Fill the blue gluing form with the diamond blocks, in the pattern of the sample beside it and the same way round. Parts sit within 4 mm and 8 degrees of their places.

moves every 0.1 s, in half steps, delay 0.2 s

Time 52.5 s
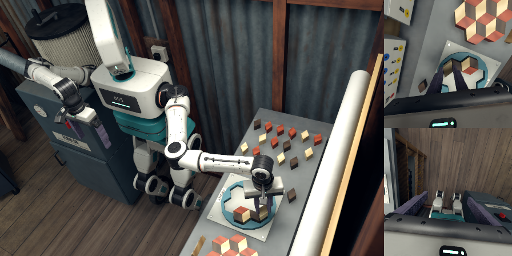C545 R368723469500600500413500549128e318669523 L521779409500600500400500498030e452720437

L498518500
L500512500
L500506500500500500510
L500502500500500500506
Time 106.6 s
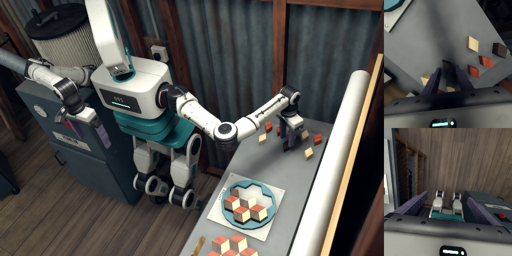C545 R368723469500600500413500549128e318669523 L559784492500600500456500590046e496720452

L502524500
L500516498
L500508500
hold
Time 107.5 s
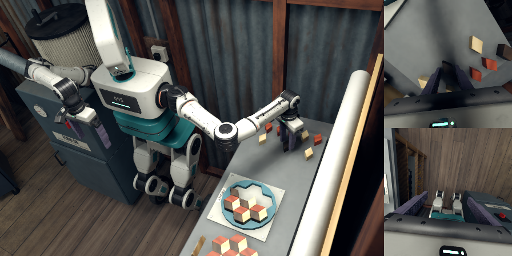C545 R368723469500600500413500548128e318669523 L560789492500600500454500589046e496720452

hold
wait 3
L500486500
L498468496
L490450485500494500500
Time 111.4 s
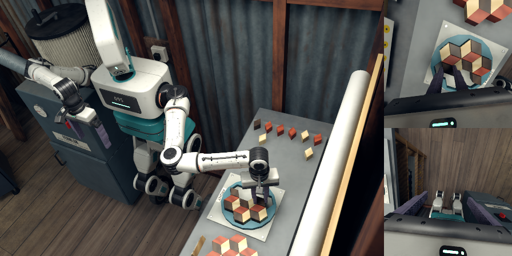C545 R368723469500600500413500549128e318669523 L520785423500600500400500499030e447726437

hold
hold
hold
hold
hold
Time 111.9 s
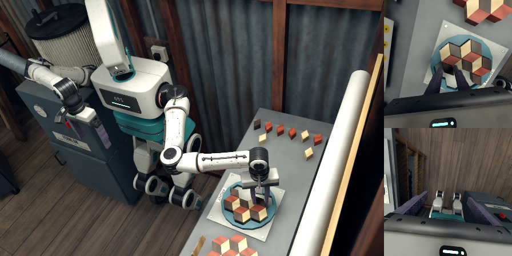C545 R368723469500600500413500549128e318669523 L520785423500600500400500499036e447726437

L509488507500500500510
L520478518
L539480536
L557486553e548484500
L569492566
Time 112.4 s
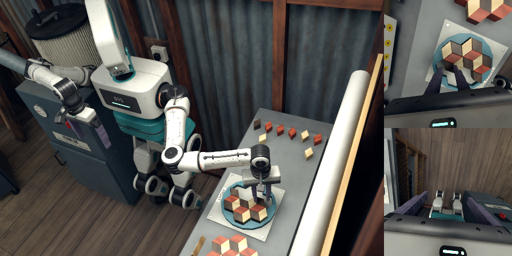C545 R368723469500600500413500549128e318669523 L522783425500600500400500499036e449725437

L575498571
L577500571
L577500571
L577500571
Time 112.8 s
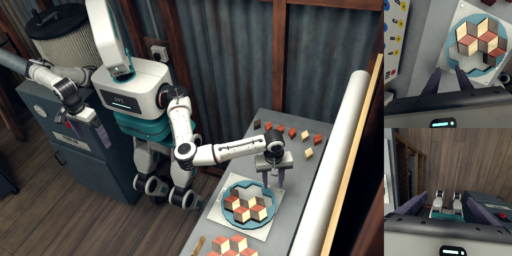C545 R368723469500600500413500549128e318670524 L537781438500600500400500499046e462723438

L578500573
L578500573
L577500571
L577500571
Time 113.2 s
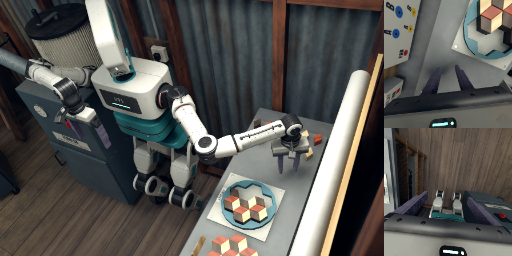C545 R368723469500600500413500549128e318670524 L554781454499600500400499499046e481723443

L575502571
L566506562
L553508550
L534510532
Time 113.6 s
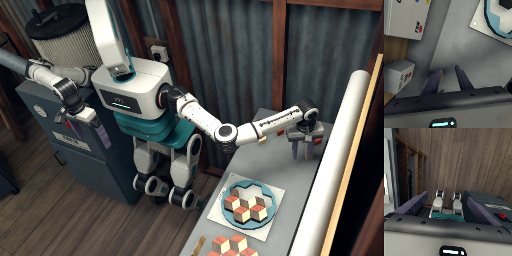C545 R368723469500600500413500548128e318670524 L571781470499600500400499499046e499722454

L518510516
L509506505
hold
hold
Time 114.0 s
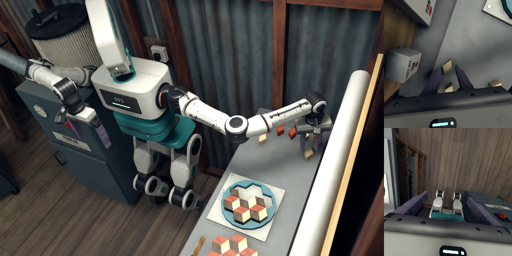C545 R368723469500600500413500549128e318670524 L579783478499600500400499499046e507722461

hold
hold
L500514500
L498528500
L498524500
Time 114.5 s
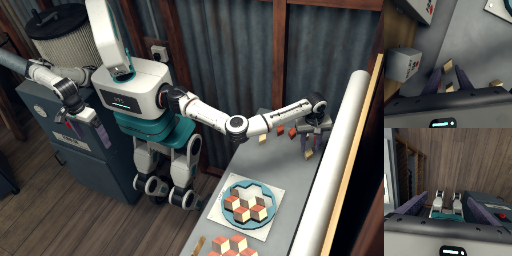C545 R368723469500600500413500549128e318670524 L580783478500600500400500499046e507722462

L500516500500500500475
hold
L500504500
hold
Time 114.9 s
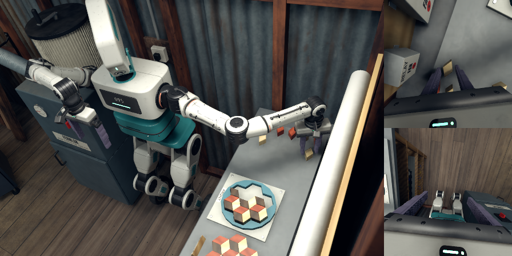C545 R368723469500600500413500548128e318669524 L580788478500600500400500499046e506723461

L500500500
hold
hold
hold
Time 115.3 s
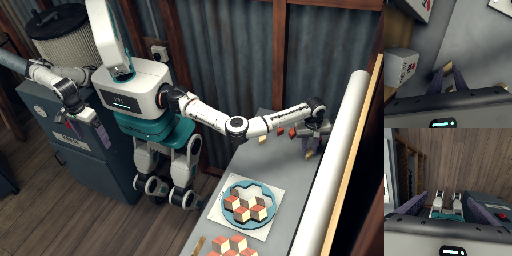C545 R368723469500600500413500549128e318670524 L580789478500600500400500499030e506723461

hold
L500484500
L498466498
L488452487
L474444473
L453456449
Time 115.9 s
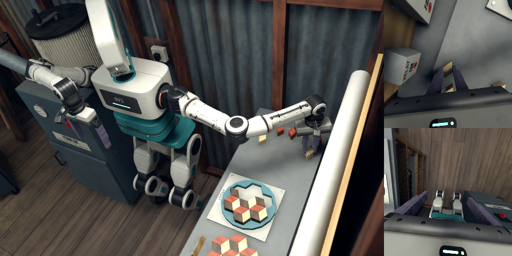C545 R368723469500600500413500549128e318670524 L579785478500600500400500499030e506722461

L437474429
L428490420
L426498421
L426500421
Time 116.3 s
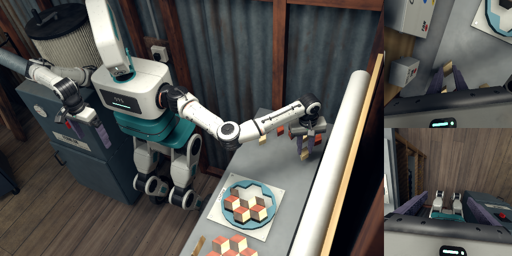C545 R368723469500600500413500549128e318669524 L570776467500600500400500499030e497722453

L426500421e423488463
L427500418e417474468
L427498418
L428500420
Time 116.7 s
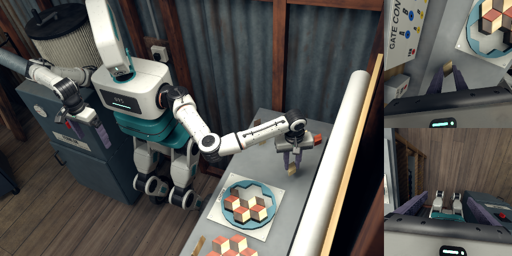C545 R368723469500600500413500549128e318670524 L553776450500600500400500499030e479722443

L428504422
L437504431
L449504444
L467506464
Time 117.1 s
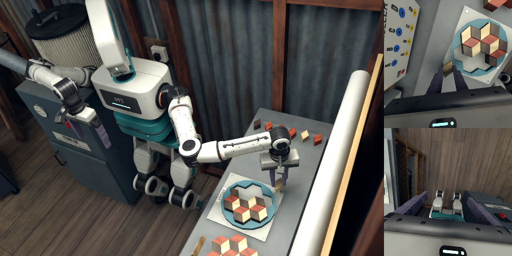C545 R368723469500600500413500549128e318670524 L537776432500600501400500499030e463721438

L481506480
L493504491
hold
hold
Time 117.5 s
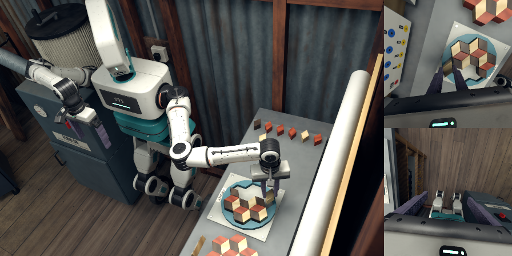C545 R368723469500600500413500548128e318670524 L529777423500600500400500499030e456722437

hold
hold
L500510500
L500522500
L498526500
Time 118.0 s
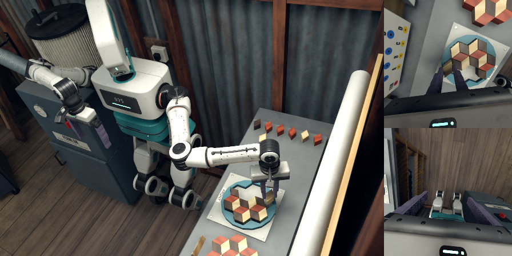C545 R368723469500600500413500549128e318670524 L529777423500600500400500499030e456722437

L494526501
L496522499
L500518498
L500512500
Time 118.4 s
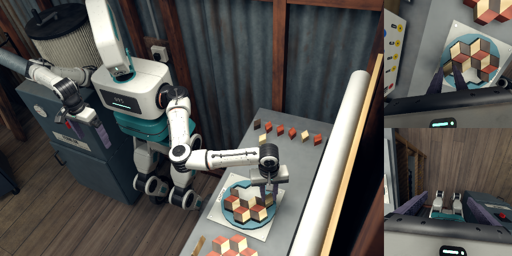C545 R368723469500600500413500549128e318670524 L528783423500600500400500499030e455724437

L500506500500498500510
L500500500500498500506
L500500500
hold
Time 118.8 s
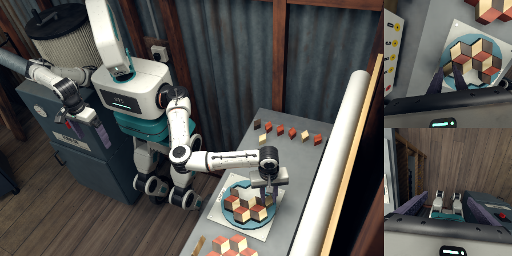C545 R368723469500600500413500549128e318670524 L528785423500600500400500498030e455726437

hold
hold
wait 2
L503488510500502500510
L507478525
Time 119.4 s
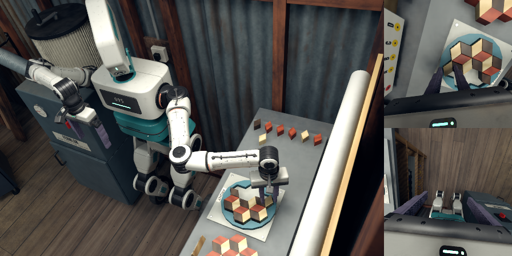C545 R368723469500600500413500549128e318670524 L528785423500600500400500498036e455726437

L515478553
L521486574500502500500e514488500
L527494587
L528498593500502500500
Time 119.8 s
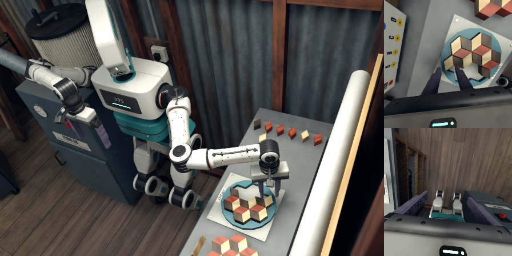C545 R368723469500600500413500549128e318670524 L530782429500600500400500499046e456725437

L528500593
L530500593502502500500
L530500593502504500500
L528500593
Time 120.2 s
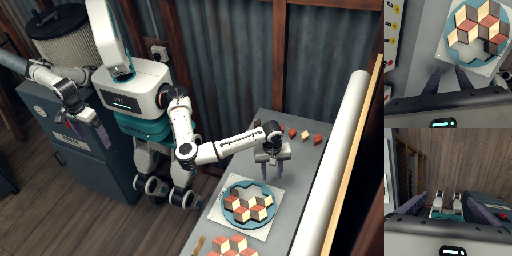C545 R368723469500600500413500548128e318670524 L536781449500600499400500500046e462723438

L528500593500502500500
L528500593500502500500
L528500593502502500500
L528500593502502500500
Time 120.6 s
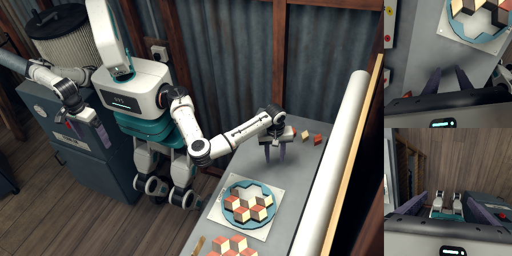C545 R368723469500600500413500549128e318670524 L542781469500600499400500503046e474723441

L528500593
L528500593500502500500
L530502593502504500500
L529502591
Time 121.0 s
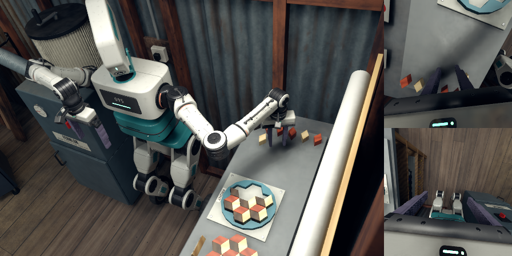C545 R368723469500600500413500549128e318670524 L549781490500600500400500504046e488723447

L524506582500502498500
L521508568500502498500
L514510545
L507510523
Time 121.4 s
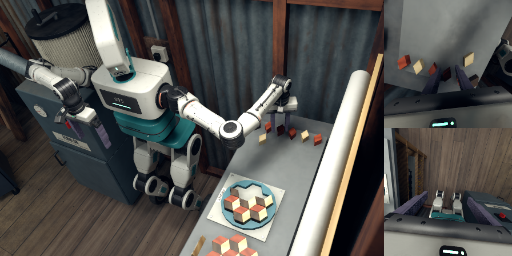C545 R368723469500600500413500549128e318670524 L555782510500600499400500506046e502722457

L503508510
hold
hold
hold
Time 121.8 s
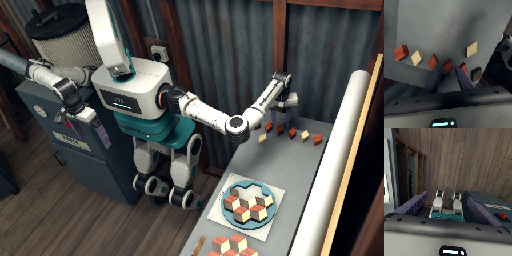C545 R368723469500600500413500549128e318670524 L557784517500600500400500507046e506722461

hold
L500512498500502500500
L500524498
L500524500
L498516500
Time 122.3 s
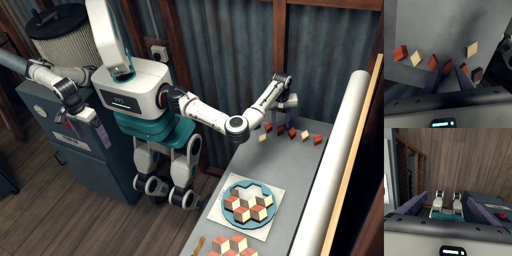C545 R368723469500600500413500549128e318670524 L557786516500600500400500508046e506722461

L500508500
hold
hold
L500500500500500500475
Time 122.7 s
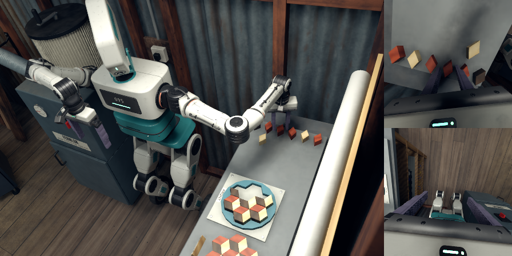C545 R368723469500600500413500548128e318670524 L557789516500600500400500508046e506722461

hold
L500502500
hold
hold
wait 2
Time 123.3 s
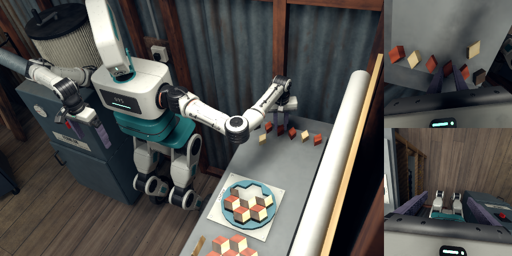C545 R368723469500600500413500549128e318670524 L557789516500600500400500508030e506722461

hold
L500486500
L498468498
L490450487500504500500
L482442468500510502500
L468454439500518502500
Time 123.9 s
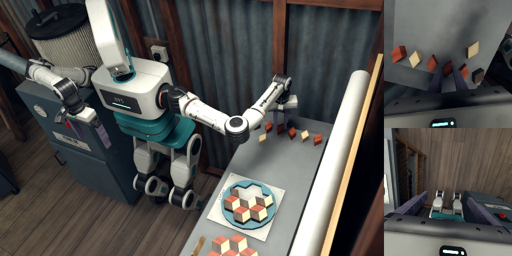C545 R368723469500600500413500549128e318670524 L557786516501600500400501508030e506722461

L455474417500526500500
L448490408500528500500
L446496404500528502500e410482445
L446498404500528502500e409482453
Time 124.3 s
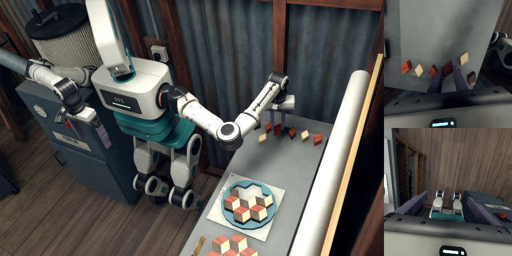C545 R368723469500600500413500549128e318670524 L550776504501600500402501521030e496722452

L448500406498528502500e410490461
L448502406498528502500e405478467
L448500404500528500500e404476476
L448498404500528500500
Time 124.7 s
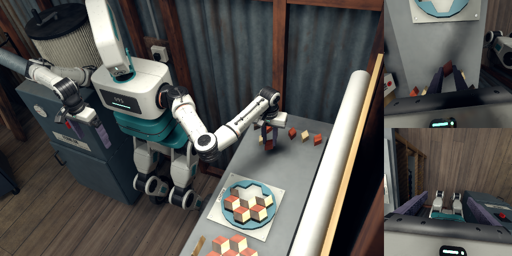C545 R368723469500600500413500549128e318669524 L538775483500600500409500541030e476720442

L448500404498528500500
L448500406498528502500
L448500406500528502500
L448500404500528500500
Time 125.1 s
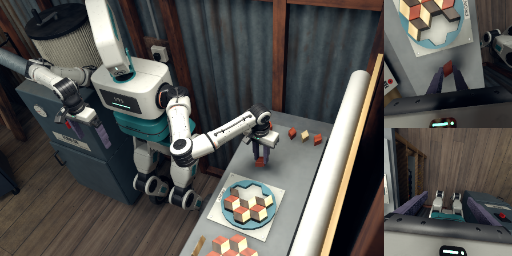C545 R368723469500600500413500549128e318669524 L526775462501600500420500560030e455717438

L448502406498528500500
L454504419498528500500
L464504436498526500500
L476506457498520500500
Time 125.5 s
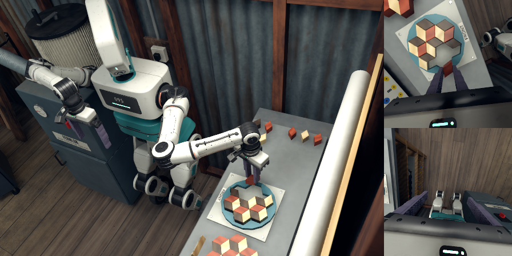C545 R368723469500600500413500549128e318669524 L514776441500600501435500576030e440719438

L487506475500514502500
L497504490
L500502498500502500500
L500500500
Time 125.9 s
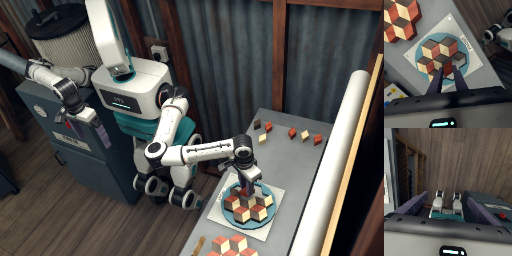C545 R368723469500600500413500548128e318669524 L508777430500600500448500585030e434719439

hold
hold
L502510500
L500520500
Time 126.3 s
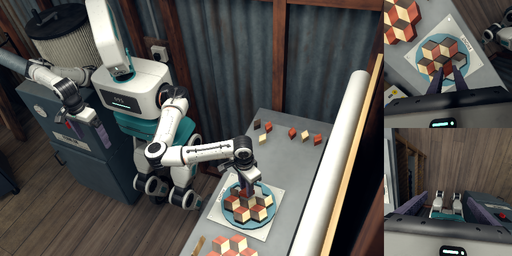C545 R368723469500600500413500549128e318669524 L508777430500600500449500586030e434720439

L500526496
L499526494
L500524496
L500518498
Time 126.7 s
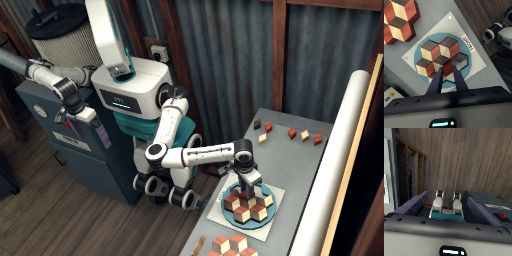C545 R368723469500600500413500549128e318669524 L508781430500600500449500586030e434721439

L500512498
L498506500500500500510
L498502500500500500506
L500500500
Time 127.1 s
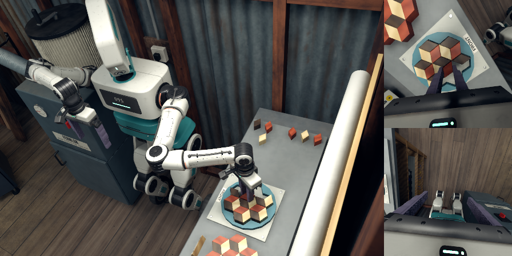C545 R368723469500600500413500549128e318669524 L508785429500600500449500586030e434724439

hold
hold
hold
hold
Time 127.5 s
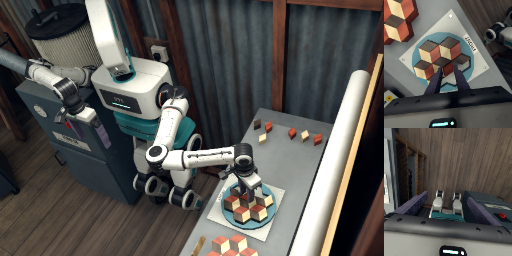C545 R368723469500600500413500549128e318669524 L508785429500600500449500586036e434724439

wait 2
L503488510500500500510
L509478525500502500500
L516480550500504500500
L525486575500506500500
L531494591500506500500
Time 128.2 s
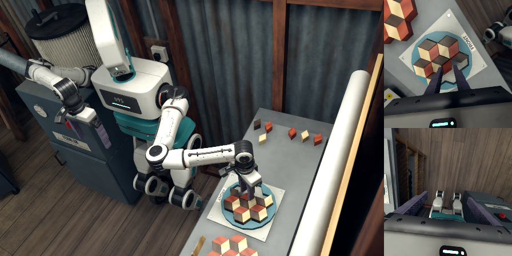C545 R368723469500600500413500549128e318669524 L509783432500600500449500586036e435723439

L534498599500506500500
L535500601500506500500e554492495
L535500601500506500500e560490497
L534500599502506500500e566494500
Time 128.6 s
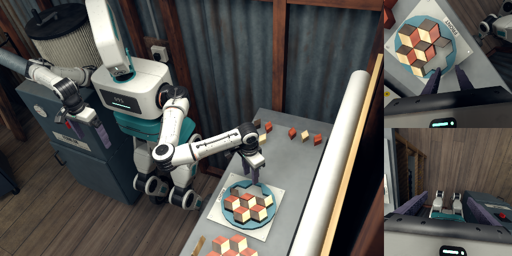C545 R368723469500600500413500548128e318669524 L516781450500600499453500588046e442722438

L534500599502506500500e575492505
L533500601502506500500
L533500601502506500500
L535502601502506500500
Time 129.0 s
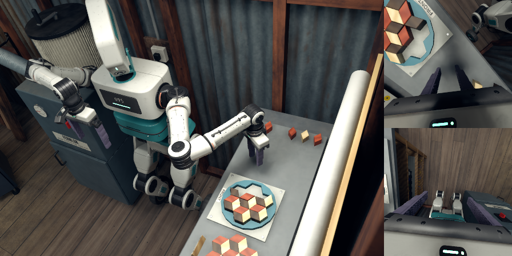C545 R368723469500600500413500549128e318670524 L523781472500600499457501590046e457719438

L534504599502506500500
L529506585500506500500
L523508570500506500500
L516510546502504498500
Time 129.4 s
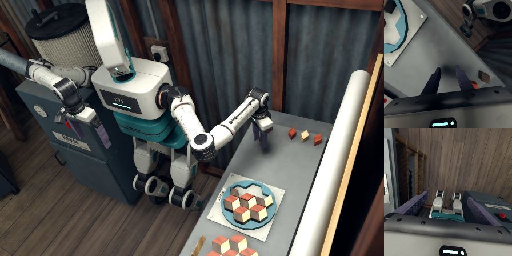C545 R368723469500600500413500548128e318670524 L531781495500600500461500592046e478718442

L509510523502502498500
L503506508
L502502502
hold
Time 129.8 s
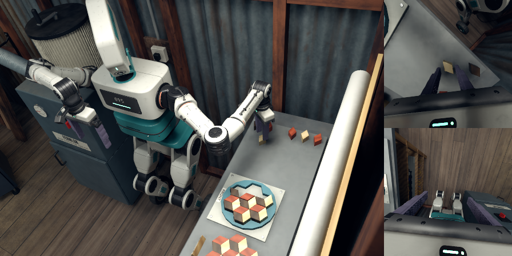C545 R368723469500600500413500549128e318670524 L535783506500600499464501593046e488718447

hold
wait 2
L500512498
L500524498
L500524498
